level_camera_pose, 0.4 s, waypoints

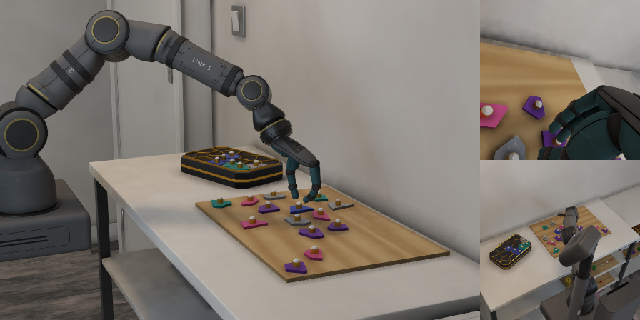R 117 441 1481, -1 100 0, 80 1 -60, 17, tips 13 25 105, 17 54 105, 3 54 105. Base. Camera 513, 0 24 97, 100 1 0
R529610620499600500580501440017t500500500i500500500m500500500 B500500500

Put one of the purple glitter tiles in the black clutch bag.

R533615608500600500579500439017
